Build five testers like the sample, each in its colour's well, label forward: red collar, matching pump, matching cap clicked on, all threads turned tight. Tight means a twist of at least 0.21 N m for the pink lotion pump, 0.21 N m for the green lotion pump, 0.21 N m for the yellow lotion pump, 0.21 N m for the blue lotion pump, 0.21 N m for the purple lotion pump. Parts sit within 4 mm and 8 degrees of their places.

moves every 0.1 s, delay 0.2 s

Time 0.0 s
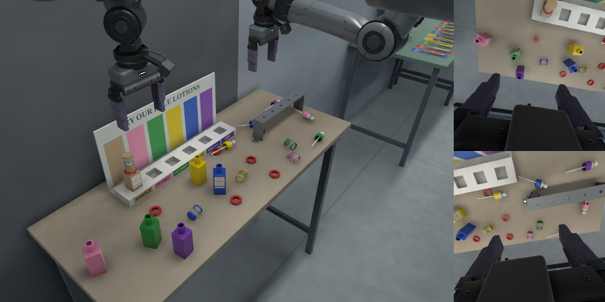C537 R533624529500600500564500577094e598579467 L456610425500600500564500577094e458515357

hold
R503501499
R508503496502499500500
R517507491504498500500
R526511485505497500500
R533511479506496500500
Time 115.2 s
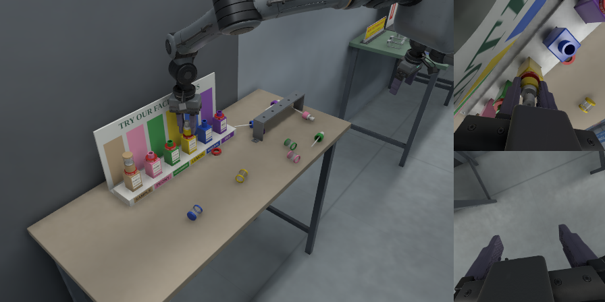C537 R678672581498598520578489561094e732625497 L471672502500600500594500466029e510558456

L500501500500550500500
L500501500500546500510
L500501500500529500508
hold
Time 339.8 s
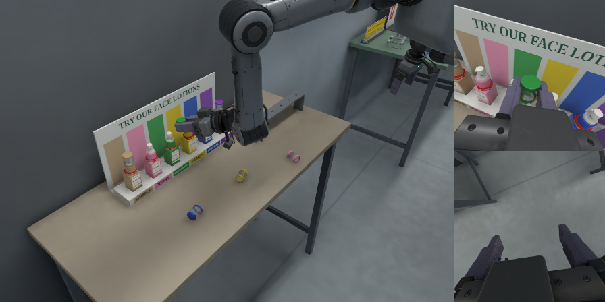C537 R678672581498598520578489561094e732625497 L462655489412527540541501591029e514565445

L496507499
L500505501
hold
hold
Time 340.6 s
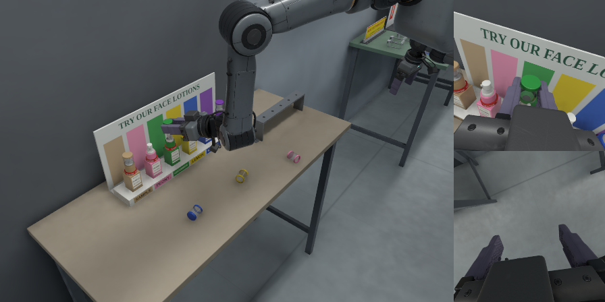C537 R678672581498598520578489561094e732625497 L456657488412526540541500591029e514566446

L501511500
L500510500
L499507500
L500505500
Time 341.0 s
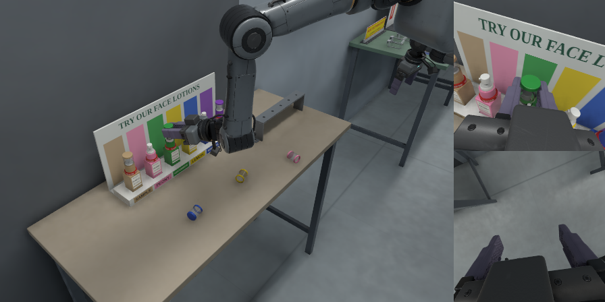C537 R678672581498598520578489561094e732625497 L457661488412527540542500591029e515570447

hold
hold
hold
L499503501
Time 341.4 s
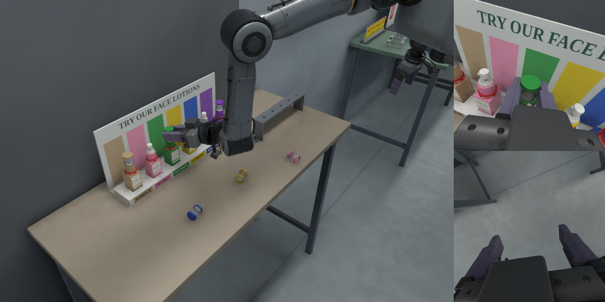C537 R678672581498598520578489561094e732625497 L457663488412527540541500591029e515571447

L499505501
L500504501
hold
hold
L500503500
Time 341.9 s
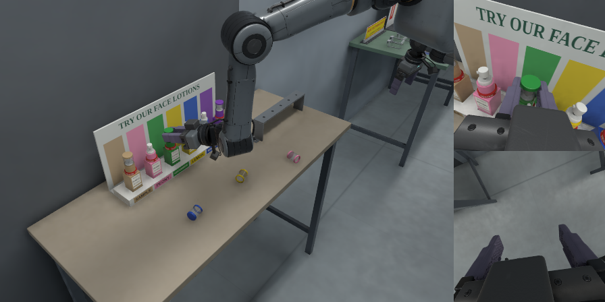C537 R678672581498598520578489561094e732625497 L456664488412527540541500591029e515572448

L501506499
L502509499
L502511499
L503512500
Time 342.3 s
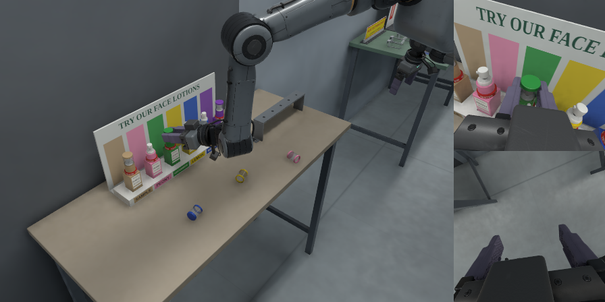C537 R678672581498598520578489561094e732624497 L456665488412525540541500591029e516574449

hold
hold
L503508500
L503506500
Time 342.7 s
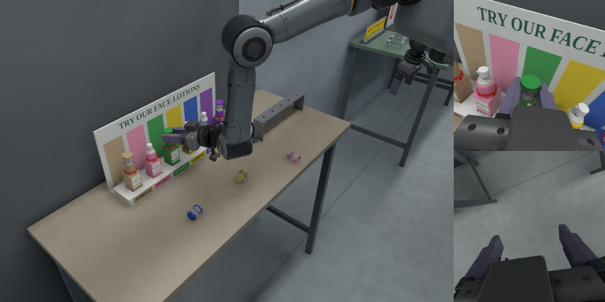C537 R677673581498598520578489561094e732625497 L456665488412524540541500591029e516575449

L503504500
L503502500499500498513
hold
hold
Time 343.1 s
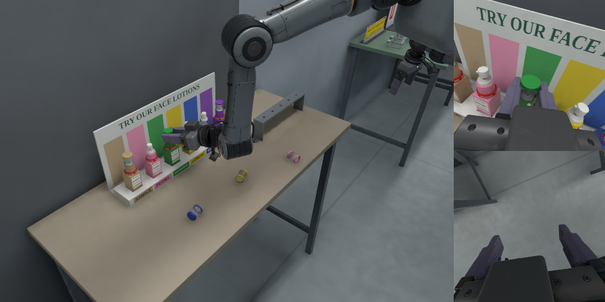C537 R678672581498598520578489561094e732625497 L456665488412525540541500591029e516574449

hold
hold
hold
hold
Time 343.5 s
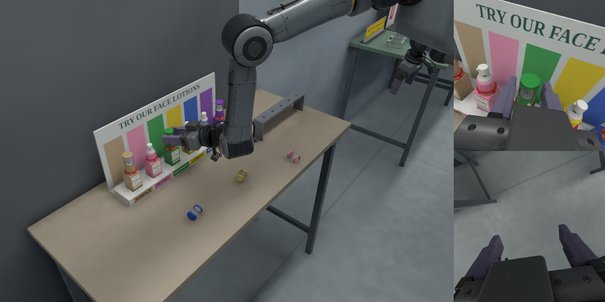C537 R678672581498598520578489561094e732625497 L457665488412526540541500591042e516574448

hold
L504495498
L510490496500500499505
L523488495498500497500
L535490498495501495500
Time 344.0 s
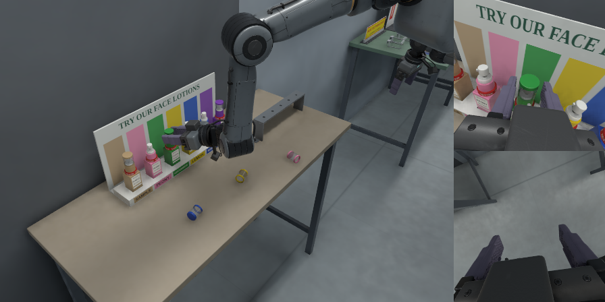C537 R678672581498598520578489561094e732625497 L458664487412526540541500591042e515571447

L542499502490501489500
L545508506486502482500
L543511509485503479500
L541513509484504478500
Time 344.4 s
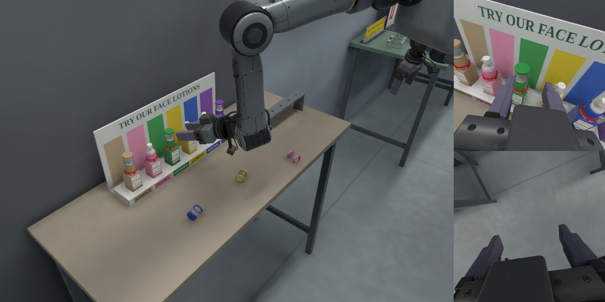C537 R678672581498598520578489561094e732625497 L474662487417542536542505591047e514559442

L540514508484504478500
L538513507485504479500e505478488
L537512507485504480500
L538512506485504480500
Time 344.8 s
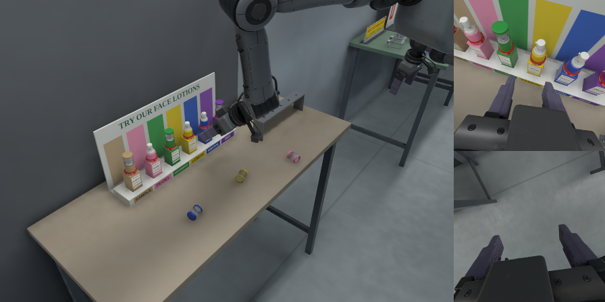C537 R678672581498598520578489561094e732625497 L492667491437573527550511586047e516547437

L539511505485504479500
L542512506484505478500
L545512506483506477500
L547512507482506477500
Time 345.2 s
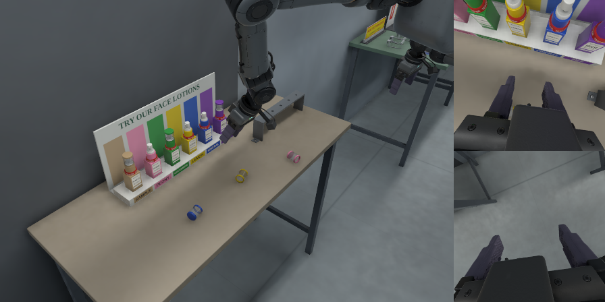C537 R678672581498598520578489561094e732625497 L509672494464593512559513580047e515549439

L548511507482505478500
L548510508483505478500
L548510507484506478500
L548510508485506479500e499532544
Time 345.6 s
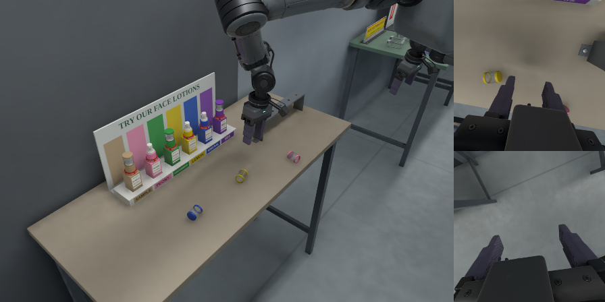C537 R678672581498598520578489561094e732625497 L530677497497599489570510570047e511562453

L548510509487505482500e502529543
L541511508491503487500e504524533
L532512504495502492500
L519511500
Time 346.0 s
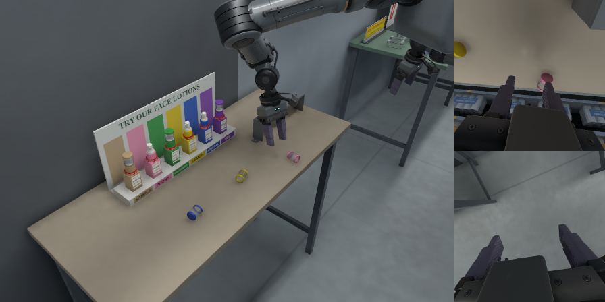C537 R678672581498598520578489561094e732625497 L551681500523592469578502563047e512574470

L509509498
L503506498
hold
hold
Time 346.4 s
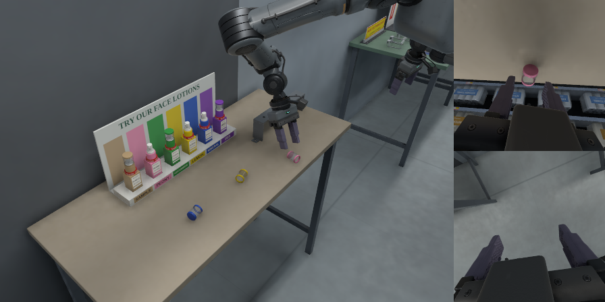C537 R678672581498598520578489561094e732625497 L558686500527590466579500562047e513578473

hold
L502506497
L504513495
L506518493
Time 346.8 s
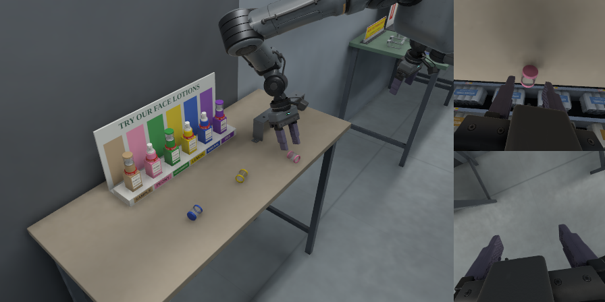C537 R678672581498598520578489561094e732625497 L559687500527590466578500562047e513578473

L506520492500500500473
L505516494
L503510496
hold
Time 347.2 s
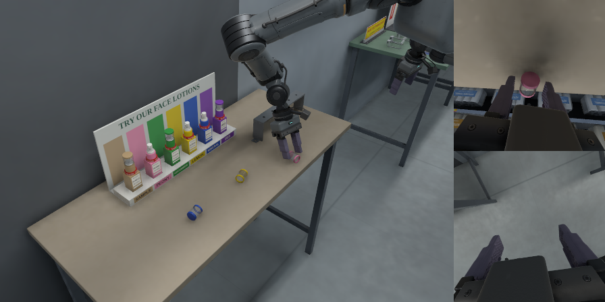C537 R678672581498598520578489561094e732625497 L561695497527590466579500562047e515583474

L500501499
L500500500500500500490
L500500500500500500490
L500500500500500500490
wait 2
L499493501
L496486502
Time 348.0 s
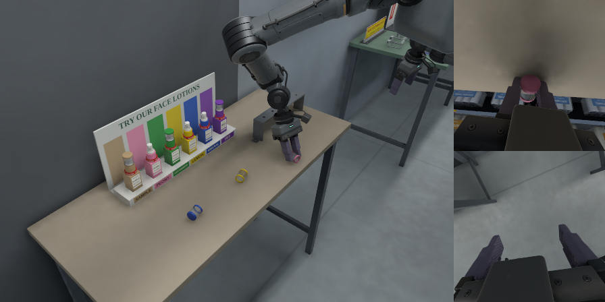C537 R678672581498598520578489561094e732625497 L561696496527590466579500562029e515583474

L483480500500499502500
L468477496500497505500
L456479492500495511500
L451484488500493517500
